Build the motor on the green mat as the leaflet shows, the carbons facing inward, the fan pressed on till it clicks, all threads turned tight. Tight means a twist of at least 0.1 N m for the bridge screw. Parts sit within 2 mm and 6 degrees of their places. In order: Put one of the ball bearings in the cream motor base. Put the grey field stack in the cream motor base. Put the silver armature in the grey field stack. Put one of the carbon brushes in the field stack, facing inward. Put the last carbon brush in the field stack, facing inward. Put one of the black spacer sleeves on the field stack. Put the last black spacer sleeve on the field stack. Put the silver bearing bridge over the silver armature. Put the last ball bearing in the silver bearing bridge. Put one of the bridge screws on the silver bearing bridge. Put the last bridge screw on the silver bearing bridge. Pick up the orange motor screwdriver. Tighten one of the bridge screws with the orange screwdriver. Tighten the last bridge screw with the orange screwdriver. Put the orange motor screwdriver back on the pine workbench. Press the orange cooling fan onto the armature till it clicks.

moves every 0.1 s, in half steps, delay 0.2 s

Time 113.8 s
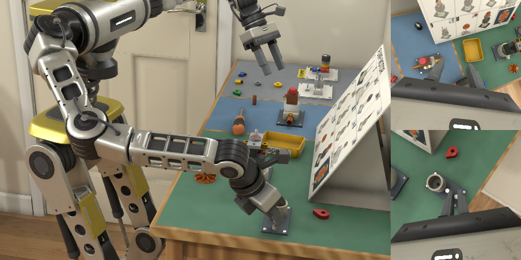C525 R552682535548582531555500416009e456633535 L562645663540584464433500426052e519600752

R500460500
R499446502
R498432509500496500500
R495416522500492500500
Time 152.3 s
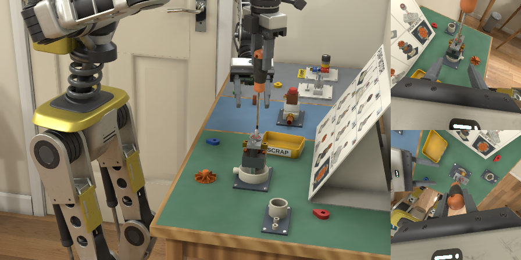C525 R545618597500600500568500427032e484565560 L543651617500561421400499499060e538593728

R499500502500388500500
R498500499500388500500
R498500499499388502500
R500498500499388502500e501508498
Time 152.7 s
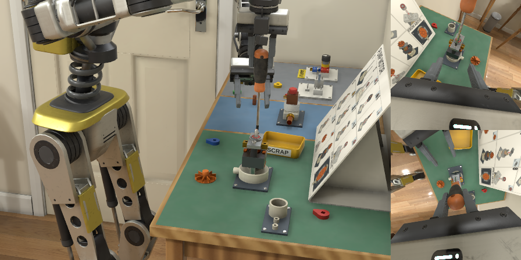C525 R545618597500600500599500514032e484569558 L543651617500561421400499499060e538593728

R499500502500388500500
R497500500500388500500
R498500499500388500500
R501500498500388500500
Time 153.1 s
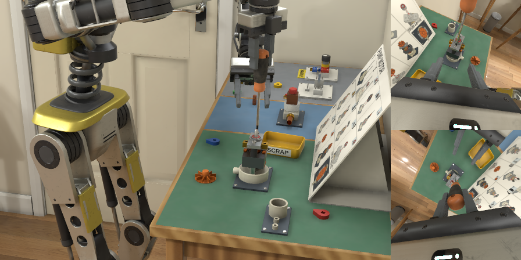C525 R545618597501600500563500578032e485571557 L543651617500561421400499499060e538593728

R500500500500396500500
R500504500500436500500
R500508500
R500508500
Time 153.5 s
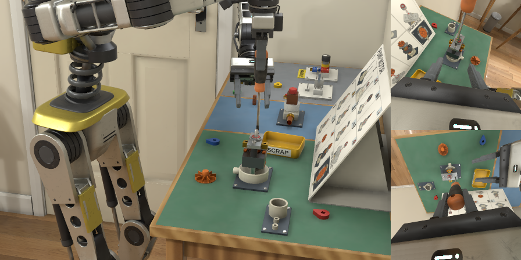C525 R545619597501600500498500600032e485574557 L543651617500561421400499499060e538593728

R500508500500508500500
R500506500500548500500e497492500
R502508501500590500500
R502508501500610500500
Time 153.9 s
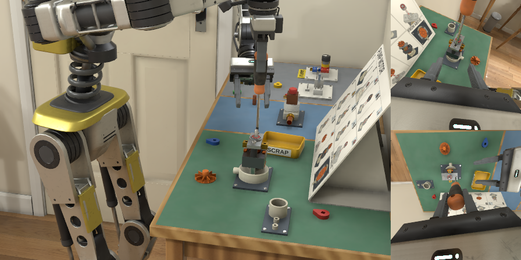C525 R545620597501600500512500599032e485573557 L543651617500561421400499499060e538593728

R502508501500616500500
R500508500500616500500
R500508500500616500500
R500508500500616500500e497488503
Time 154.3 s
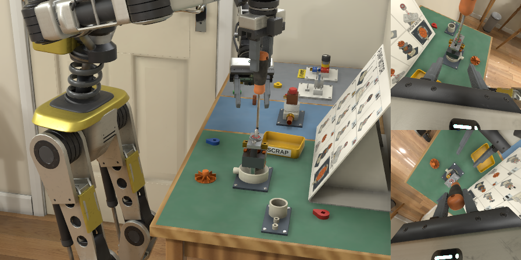C525 R545620598501600499588500547032e485571558 L543651617500561421400499499060e538593728

R502508501502614501500e496484505
R502508501502614501500
R500508500502616501500
R500508500501616498500
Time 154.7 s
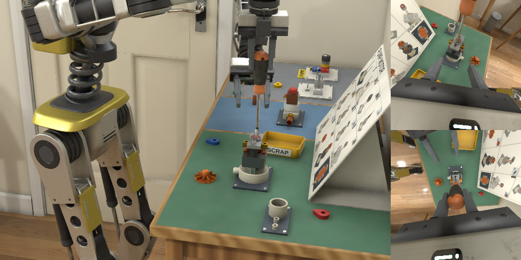C525 R545620597500600499597500474032e485568559 L543651617501561421400499499060e538593728

R500508500503616500500
R500508500502616501500
R502508501502614501500
R500508500502614501500e495482506
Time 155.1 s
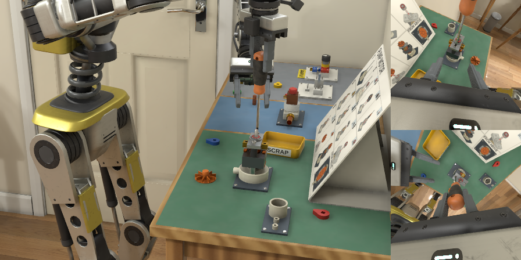C525 R545620597500600499532499405032e484565560 L543651617500561421400499499060e538593728

R500508500501616498500
R499508502501616498500
R502508501502616501500
R502508501503614500500
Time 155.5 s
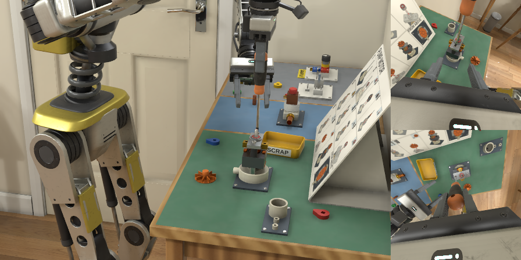C525 R545620597500600499449499414032e483561561 L543651617500561421400499499060e538593728

R499508502501614498500
R499508502501616498500
R500508500503608500500
R502508501503568500500
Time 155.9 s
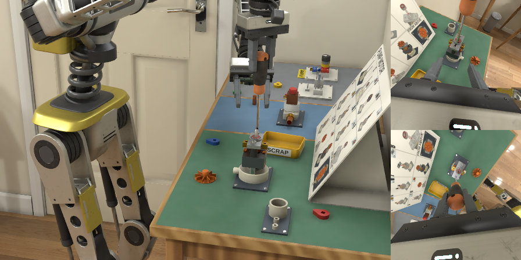C525 R545620597500600500404500473032e482558563 L543651617500561421400499499060e538593728

R502508501500524500500
hold
hold
R500502500501498498500
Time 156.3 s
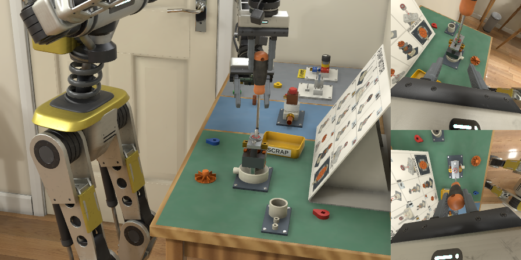C525 R545620597500600500400500502032e482557564 L543651617500561421400499499060e538593728

R500498500501494498500
R502496501500494500500
R502492501500486500500
R502494501501448498500e500502497
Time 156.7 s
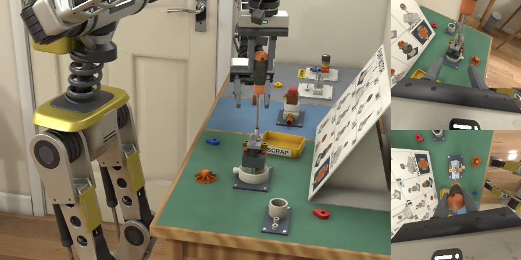C525 R545619597500600500400500497032e481557564 L543651617500561421400499499060e538593728

R501498498500408500500
R500500500500392500500
R500500500500390500500
R500500500500388500500
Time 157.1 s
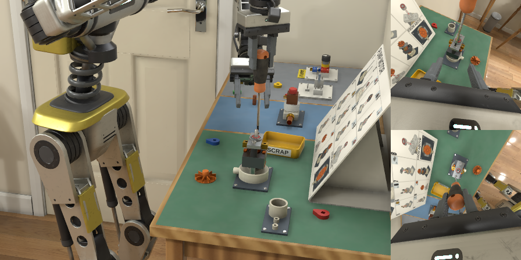C525 R545619597500600500418500443032e482559562 L543651617500561421400499499060e538593728

R502500501500388500500
R502500501500388500500
R500500500500388500500
R499498502500390500500e504508498
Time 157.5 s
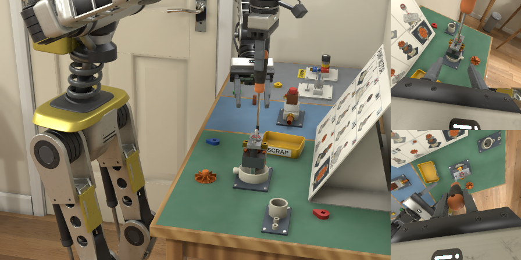C525 R545619597500600500500500400032e483563560 L543651617500561421400499499060e538593728

R500500503500390500500
R499500502498388499500
R499500502500388500500
R499500502499388502500
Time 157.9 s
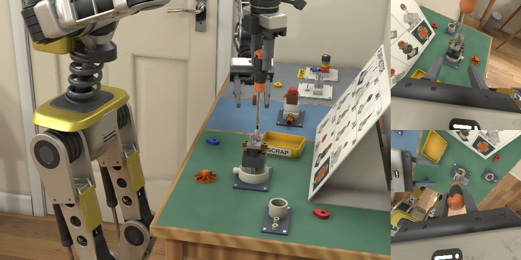C525 R545619598500600499568499426032e484566559 L543651617500561421400499499060e538593728

R500500500500388500500
R497500500500388500500
R498500499500388500500
R498500499499388502500e501506498
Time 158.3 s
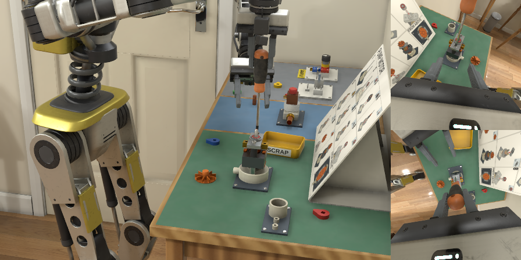C525 R545619598501600500600499503032e485569558 L543651617500561421400499499060e538593728

R500500500500388500500
R500498500500388500500
R498500499500388500500
R498500499500388500500
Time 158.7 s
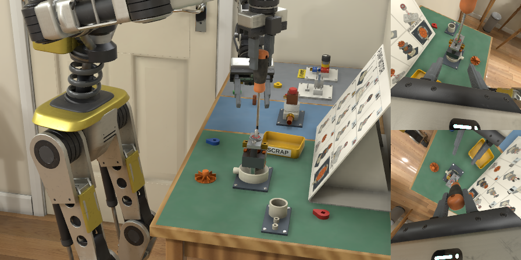C525 R545619597501600500554500584032e485571557 L543651617500561421400499499060e538593728

R500500500500396500500
R500504500499436502500
R500508500499478502500
R500508500
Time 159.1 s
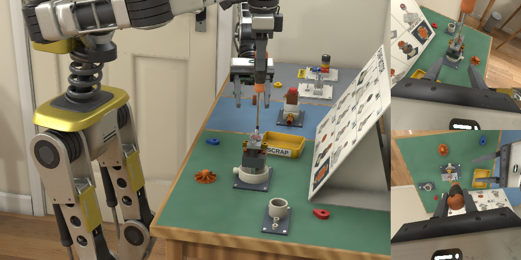C525 R545619597500600500498500600032e485574557 L543651617500561421400499499060e538593728

R500508500500508500500
R500506500500548500500
R500506500500592500500e497492500
R502506501500612500500
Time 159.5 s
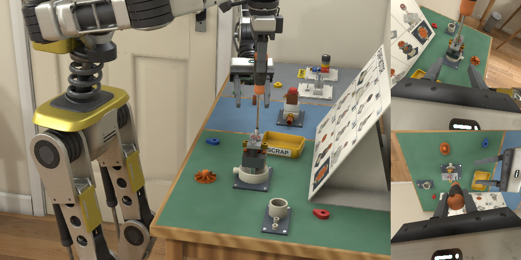C525 R545620597501600500512500599032e485574557 L543651617500561421400499499060e538593728

R502506501500614500500
R500506500500614500500
R500506500501616498500e496486502
R500506500500616500500
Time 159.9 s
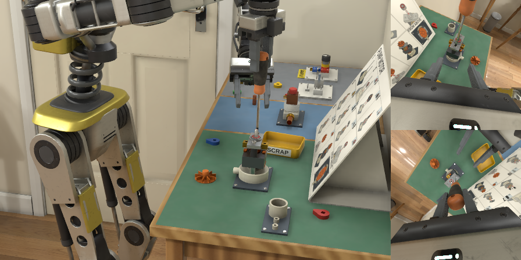C525 R545620598501600499588500548032e485572557 L543651617500561421400499499060e538593728

R502506501502616501500
R502506501502616501500
R500506500502616501500
R500506500500614500500
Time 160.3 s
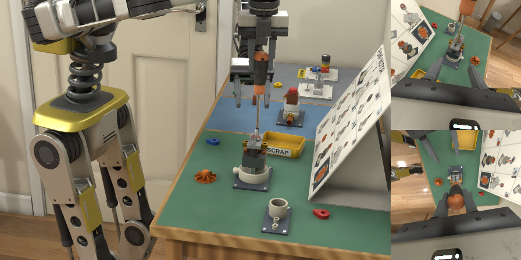C525 R545620597500600499593500463032e485569559 L543651617500561421400499499060e538593728

R500506500500614500500e496484505
R500506500503616500500
R500506500503616500500
R502506501502616501500
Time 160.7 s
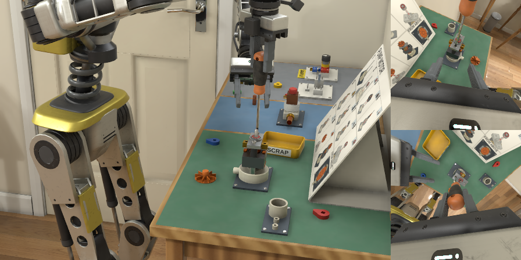C525 R545620597500600499532499405032e484566559 L543651617501561421400499499060e538593728

R502506501502616501500
R499506502500614500500
R499506502501614498500e493480505
R500506500501616498500
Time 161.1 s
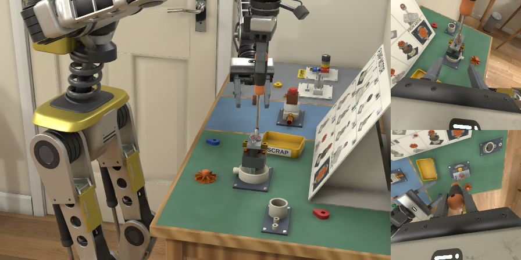C525 R545620597499600499459499409032e483563561 L543651617500561421400499499060e538593728

R500506500503616500500
R500506500501616498500
R499506502500608500500
R502506501500566500500
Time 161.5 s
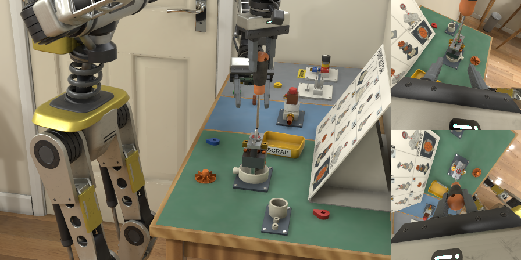C525 R545620597500600500401500483032e482558562 L543651617500561421400499499060e538593728

R502506501500524500500
hold
R500506500
hold
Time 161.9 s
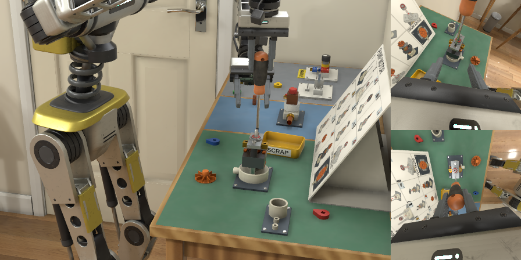C525 R545620597500600500400500502032e482557563 L543651617500561421400499499060e538593728

R500502500501498498500
R500498500501494498500
R502494501502492501500
R502492501500486500500
R502496501500448500500
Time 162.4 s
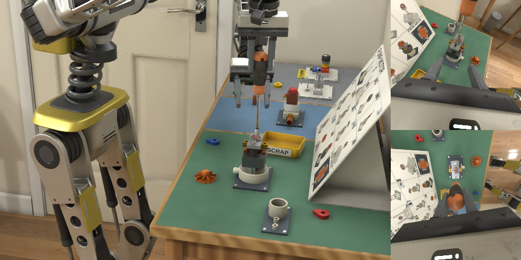C525 R545620597500600500400500499032e482557563 L543651616500561421400499499060e538593728

R500498500500408500500
R501500498500392500500e503514493
R501500498500390500500
R500500500500390500500
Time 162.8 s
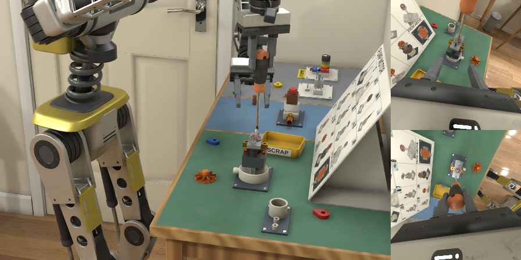C525 R545619597500600500412500452032e482560562 L543651617500561421400499499060e538593728

R502500501500388500500
R500500503500388500500
R500498503500388500500
R499500502500388500500
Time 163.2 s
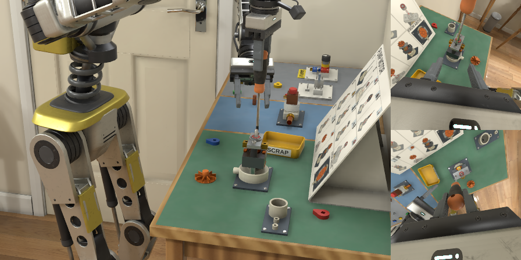C525 R545619597500600500489500401032e484564560 L543651617500561421400499499060e538593728

R500500500500388500500
R500500500500388500500e503508497
R499500502500388500500
R499500502500388500500
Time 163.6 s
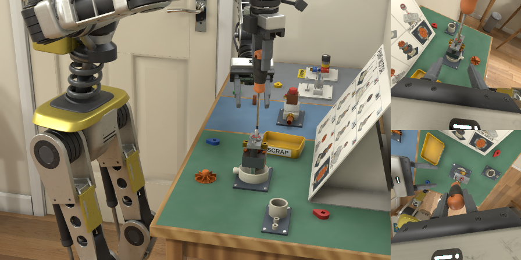C525 R545619597500600500568500427032e484567559 L543651617500561421400499499060e538593728

R497500500500388500500
R498500499500390500500
R500500500499388502500
R500500500499388502500
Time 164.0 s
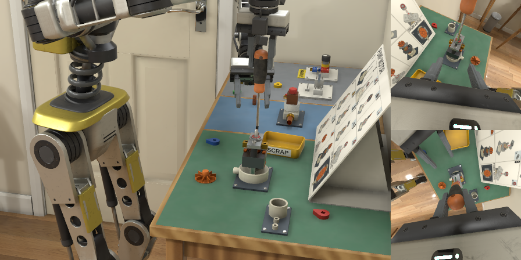C525 R545619598501600500600499493032e485570558 L543651617500561421400499499060e538593728

R499498502500388500500
R498500499500388500500e498504496
R498500499500388500500
R498498499500388500500
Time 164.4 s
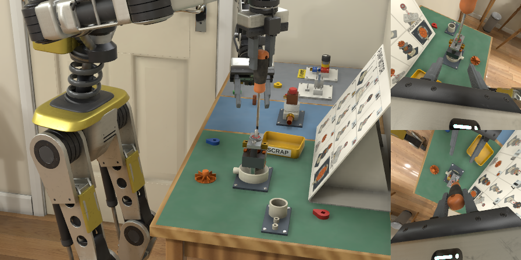C525 R545619597501600500563500578032e485572557 L543651617500561421400499499060e538593728

R498500499500396500500
R500504500500436500500
R500508500
R502508501500496500500
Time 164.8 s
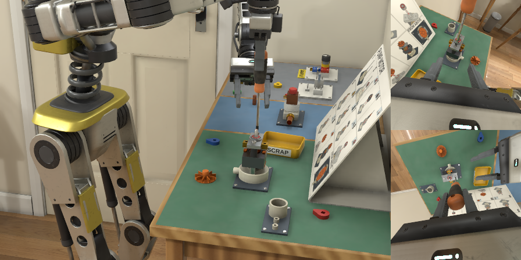C525 R544619597501600500501500600032e485574556 L543651617500561421400499499060e538593728

R502508501500508500500
R502506501500548500500
R502506501500592500500
R502506501500610500500
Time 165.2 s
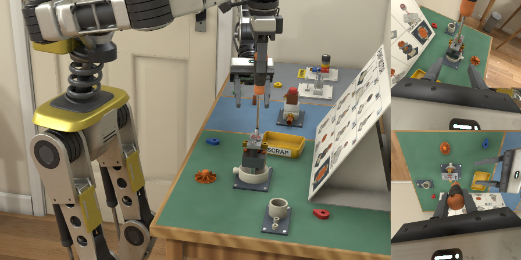C525 R545620597501600500512500599032e485574557 L543651617501561421400499499060e538593728

R500506500500614500500
R500506500501616498500e496484502
R500506500500616500500
R502506501502616501500
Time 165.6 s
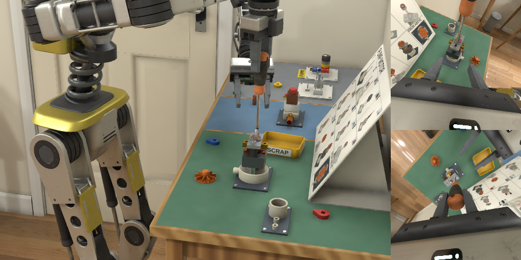C525 R545620597501600499582500557032e485572557 L543651617500561421400499499060e538593728

R502506501502616501500
R500506500500616500500
R500506500500614500500
R500506500503614500500
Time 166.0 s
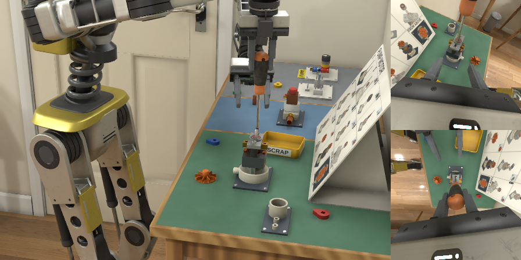C525 R545620597500600499599500484032e485569558 L543651617500561421400499499060e538593728

R500506500503616500500
R500506500502616501500
R502506501502616501500e497482507
R500506500500616500500
